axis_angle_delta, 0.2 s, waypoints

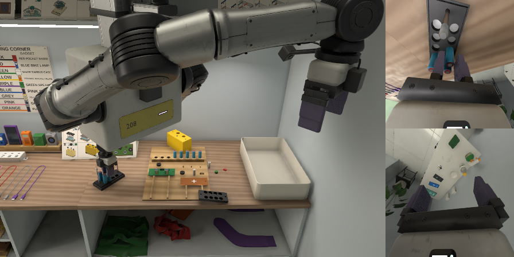R 579 31 723, 0 0 -100, 0 100 0, 94. L -364 70 72, 0 0 -100, 99 11 0, 23. Base. Camera 735 -486 944, -60 64 -47, 72 69 2

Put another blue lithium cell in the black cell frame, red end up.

right position: 0.0 0.0 0.0
left position: 0.0 0.0 1.7; gripper: 3.1
base: 0.0 0.0 0.0
